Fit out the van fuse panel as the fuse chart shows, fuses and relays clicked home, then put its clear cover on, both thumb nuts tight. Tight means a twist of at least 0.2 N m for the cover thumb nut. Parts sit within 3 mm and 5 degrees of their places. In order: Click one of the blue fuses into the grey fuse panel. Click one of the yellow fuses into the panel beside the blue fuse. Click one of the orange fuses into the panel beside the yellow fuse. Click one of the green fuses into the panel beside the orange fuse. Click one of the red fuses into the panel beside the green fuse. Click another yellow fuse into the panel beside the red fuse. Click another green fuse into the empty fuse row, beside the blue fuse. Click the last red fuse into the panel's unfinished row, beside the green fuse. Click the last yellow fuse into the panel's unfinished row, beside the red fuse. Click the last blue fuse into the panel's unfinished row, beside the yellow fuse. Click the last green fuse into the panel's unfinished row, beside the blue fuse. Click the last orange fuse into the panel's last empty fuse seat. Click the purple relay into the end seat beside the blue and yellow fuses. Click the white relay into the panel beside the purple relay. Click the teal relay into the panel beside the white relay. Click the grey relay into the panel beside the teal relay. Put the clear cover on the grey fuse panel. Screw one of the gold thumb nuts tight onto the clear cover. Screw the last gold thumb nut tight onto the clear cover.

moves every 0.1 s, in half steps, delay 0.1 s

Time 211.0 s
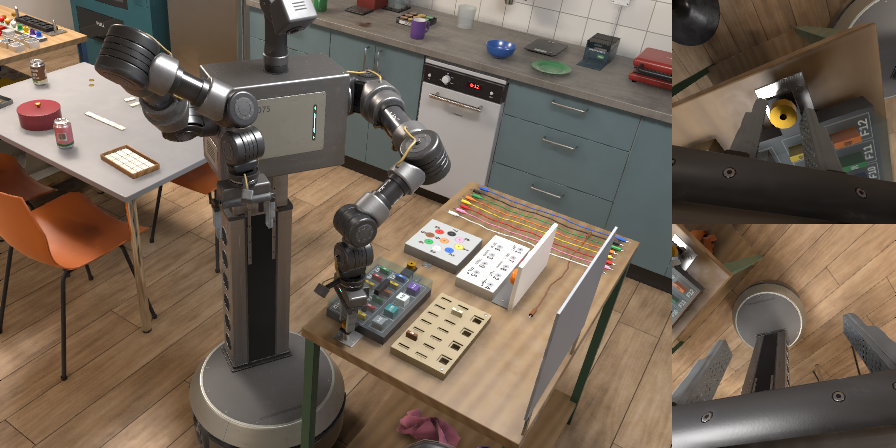C533 R460726576500600500409500458110e407624569 L523792572499600501457499590034e563688605

L500500500500378500500
L502500499499378498500e510526506
L500502500500376500500
L498500501500378500500
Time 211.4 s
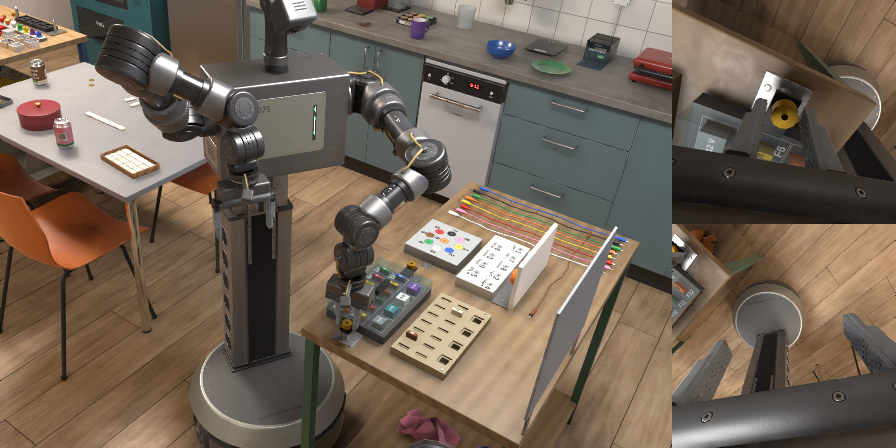C533 R460726576500600500409500458110e407624569 L524792572499600500402499521034e566696606

L499500503500378500500e504516503
L501500502502378499500e497506499
L500500500502376499500e497498499
L500500500500378500500e500504500
